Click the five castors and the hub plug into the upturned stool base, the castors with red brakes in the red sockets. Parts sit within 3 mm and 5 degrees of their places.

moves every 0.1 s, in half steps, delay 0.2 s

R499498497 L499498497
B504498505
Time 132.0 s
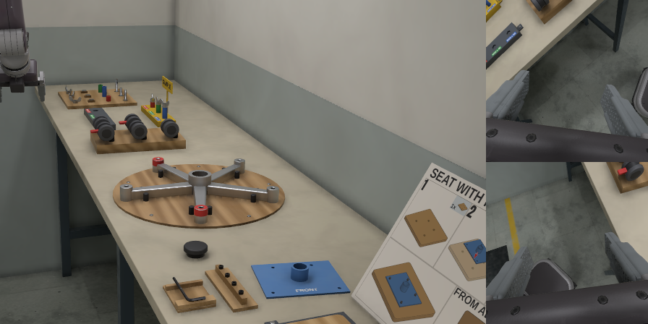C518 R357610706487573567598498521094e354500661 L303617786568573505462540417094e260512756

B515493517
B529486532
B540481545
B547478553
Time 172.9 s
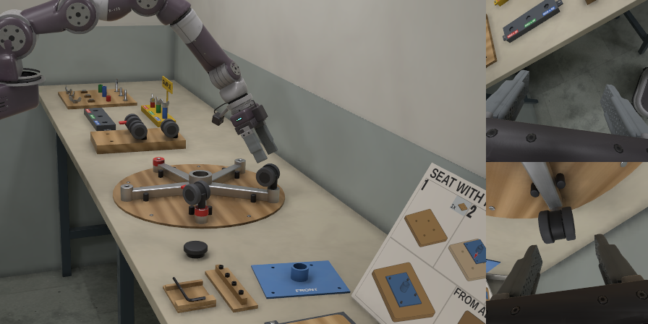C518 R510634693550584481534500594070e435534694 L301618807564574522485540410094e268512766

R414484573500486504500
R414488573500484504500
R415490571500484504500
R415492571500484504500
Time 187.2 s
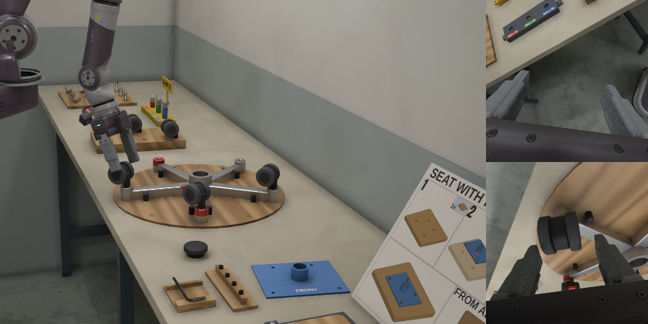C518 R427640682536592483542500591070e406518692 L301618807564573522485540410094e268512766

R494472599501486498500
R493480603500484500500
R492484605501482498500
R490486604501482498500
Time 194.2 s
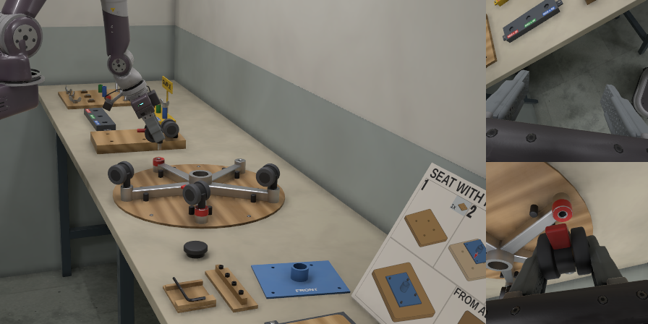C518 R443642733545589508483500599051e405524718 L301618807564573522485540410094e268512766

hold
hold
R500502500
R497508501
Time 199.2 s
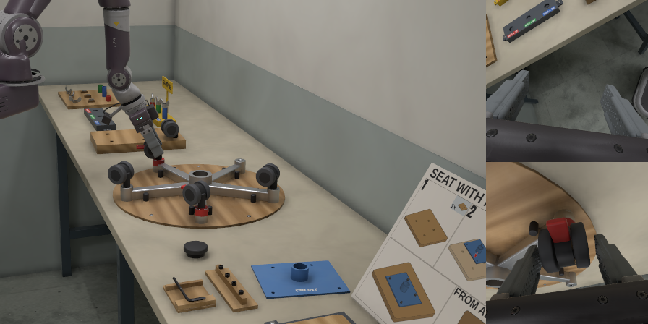C518 R442645734545589508483500599070e406528720 L301618807564573522485540410094e268512766

R499434562499496497500
R506456591500494496500
R507476606502492494500
R504486607502490494500
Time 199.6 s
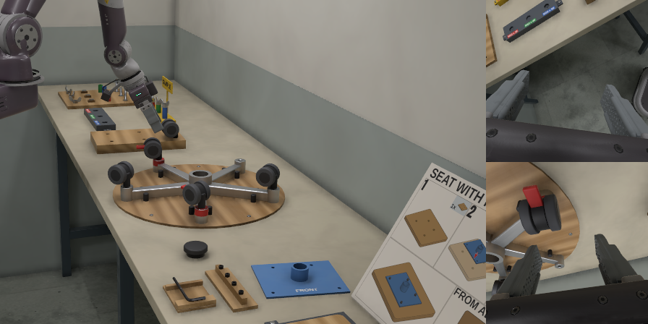C518 R442633750547588509480500598070e400518724 L301618807564573522485540410094e268512766

R499492608502490494500
R494498610503490493500
R491506608503492493500
R486514604502492494500
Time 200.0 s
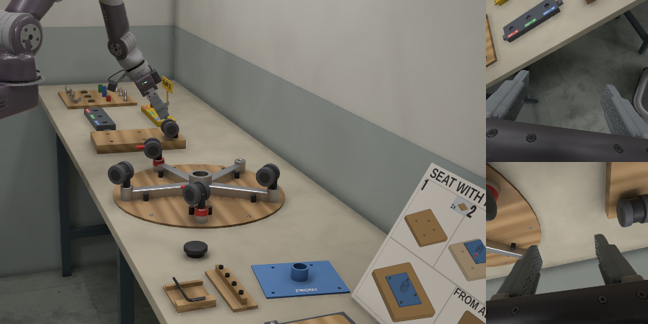C518 R441632774550585513474501596070e395522735 L301618807564573522485540410094e268512766

R485522595502492494500
R487528579504494495500
R497530550503496497500
R505528526
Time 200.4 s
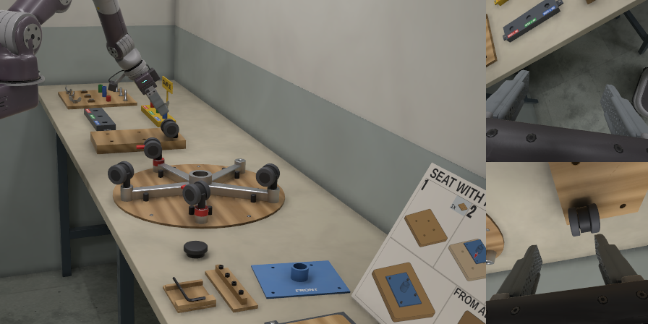C518 R438638793552584516470501595070e391533745 L301618807564573522485540410094e268512766

R505518509503498499500
hold
hold
R501498498
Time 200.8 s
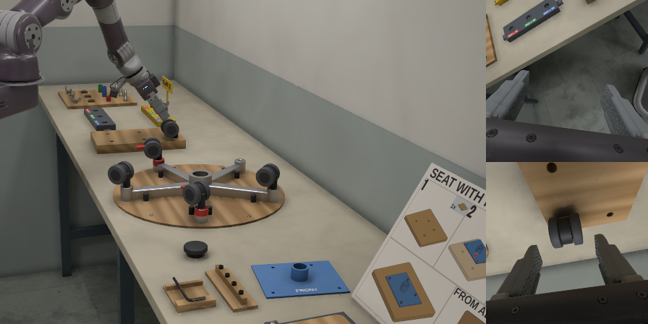C518 R439641796553583517469500595070e392538747 L301618807564573522485540410094e268512766

hold
R503500499
R511512500
R518524503
R522530505
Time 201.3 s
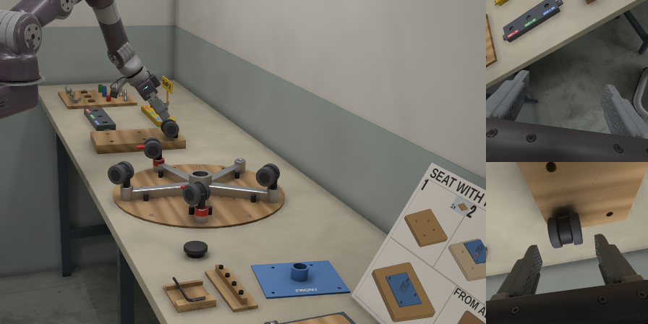C518 R440642796553583517469500595070e392539747 L301618807564573522485540410094e268512766

R524532505
R524534503
R524532505
R519528506
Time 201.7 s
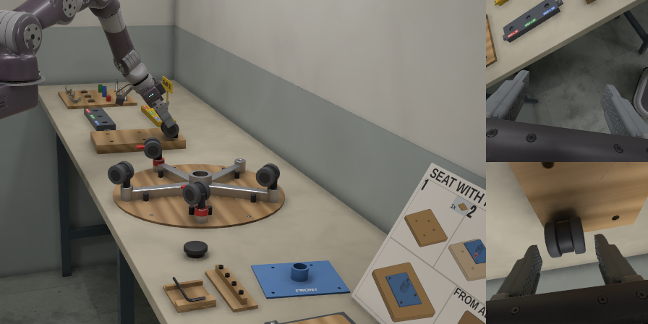C518 R445649797553583517469500595070e396548748 L301618807564573522485540410094e268512766

R516524502
R509512499
R503502499
hold
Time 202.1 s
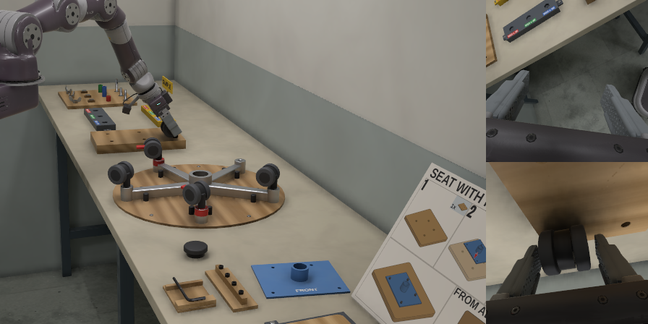C518 R449655798553583517469500595070e398554748 L301618807564573522485540410094e268512766

hold
R499498497500500500460
R499498497500500500460
R499498497501500498460
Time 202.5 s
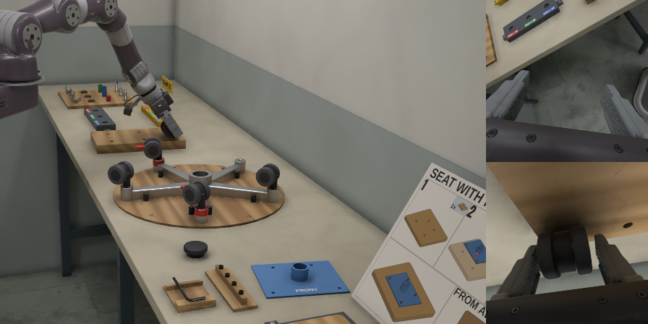C518 R449655799553583517469500595058e398554748 L301618807564573522485540410094e268512766

R499498497501500498490
R499498497500500500490
R499498497500500500490
hold
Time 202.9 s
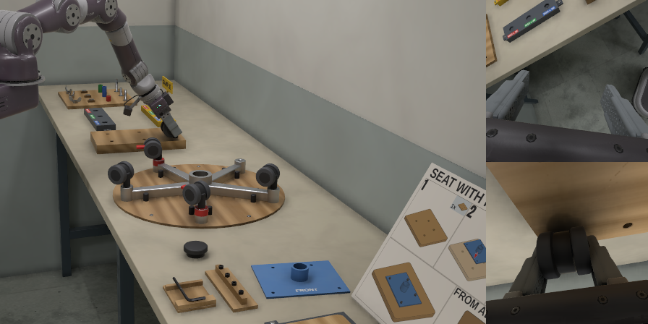C518 R449655799553583517469500595051e398554749 L301618807564573522485540410094e268512766

hold
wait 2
R499474497
R502450494
R518438477500504500500
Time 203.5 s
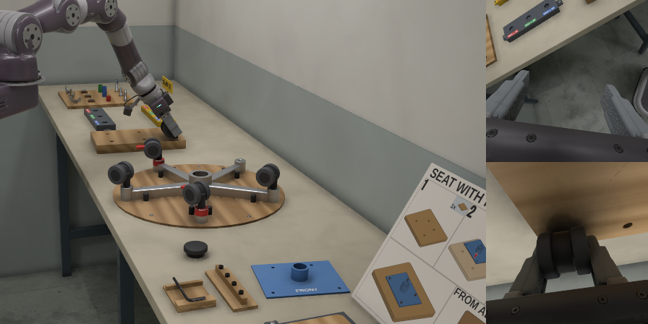C518 R449654799553583517469500595051e398553748 L301618807564573522485540410094e268512766

R538436453500508500500
R555448434499510502500
R565466420499512502500
R569478414499514502500
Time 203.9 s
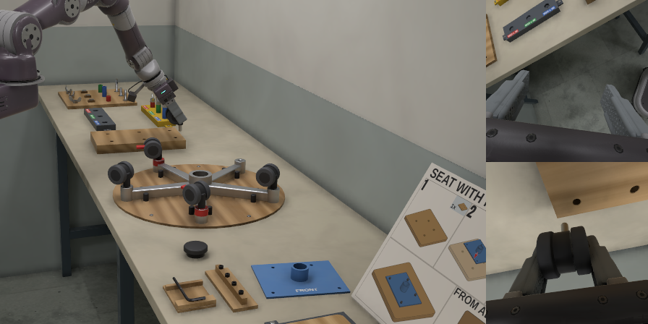C518 R458640788553583514474500597051e402540743 L301618807564573522485540410094e268512766

R571482415500516500500
R571484415500516500500
R569486414499516502500
R569490414499516502500
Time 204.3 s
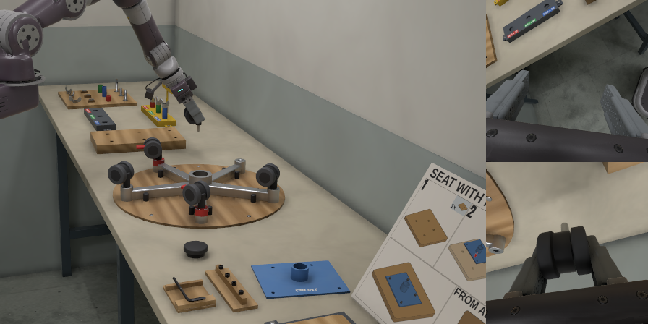C518 R472637772554584509483500599051e411535733 L301618807564573522485540410094e268512766

R571494415500516500500
R571500415498516499500
R568504417498514499500
R561508425500510500500
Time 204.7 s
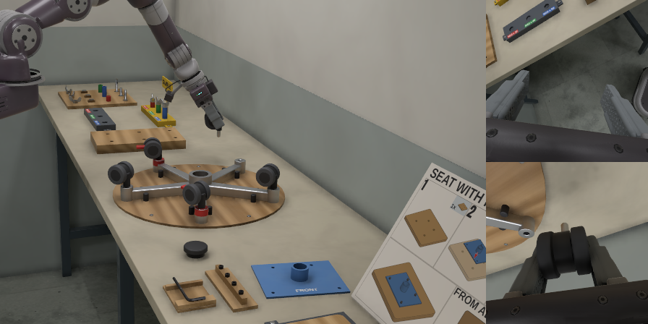C518 R490637750553585502497500600051e421535723 L301618807564573522485540410094e268512766

R552514437500508500500
R535522456500506500500
R519524475500504500500
R506514490
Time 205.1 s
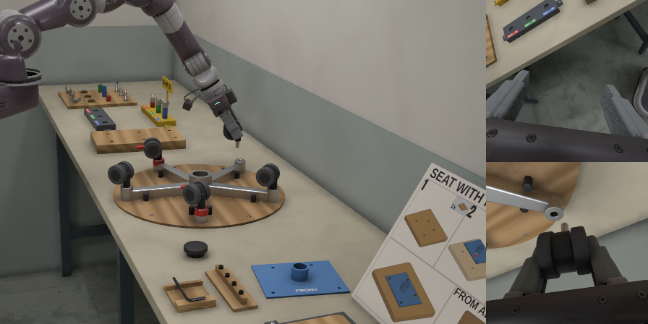C518 R500641738552585499502500600051e428540716 L301617807564573522485540410094e268512766

hold
hold
hold
hold
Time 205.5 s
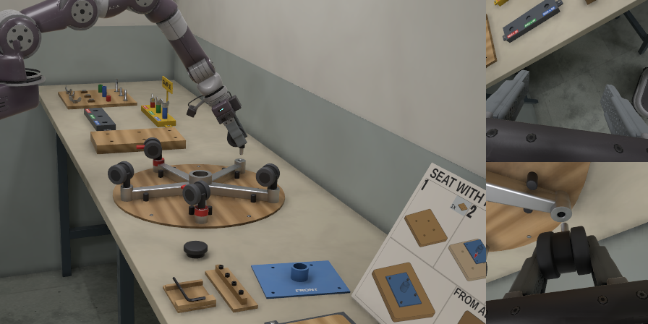C518 R501643738553585498503500600051e429542715 L301618807564574522485540410094e268512766

hold
R496498500
hold
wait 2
R497500497
